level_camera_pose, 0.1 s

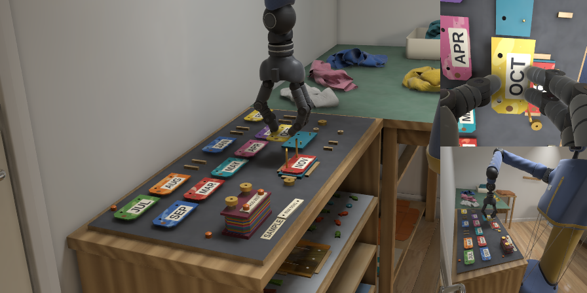R 126 512 1467, 2 100 0, 89 -1 -45, 30, tips 0 -27 176, 15 25 178, -15 25 178. Base. Camera 617, -2 36 93, 100 6 0
R532628617502600500589499455030t500500500i500500500m500500500 B500500500

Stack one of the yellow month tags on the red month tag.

R537628606502600499589498455015t500510497i500490497m500490497
